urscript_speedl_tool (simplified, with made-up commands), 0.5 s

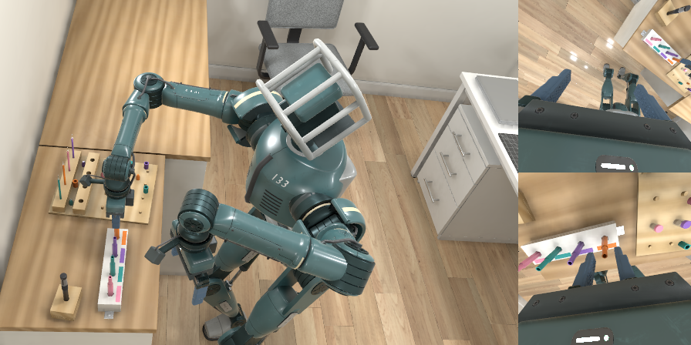R -160 1296 969, 0 100 -1, -8 1 100, 34. L 39 978 612, 0 100 0, -42 0 91, 110. Base. Camera 1428, 14 72 68, 98 -19 0

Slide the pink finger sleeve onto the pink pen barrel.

right: speedl(in_tool([0.023, 0.146, -0.008, -0.01, 0.01, 0.05]), a=5)
right: rq_move(177)
left: speedl(in_tool([0.000, 0.000, 0.000, 0.00, 0.00, 0.00]), a=5)
left: rq_move(0)
set_base([0.000, 0.000, 0.000])
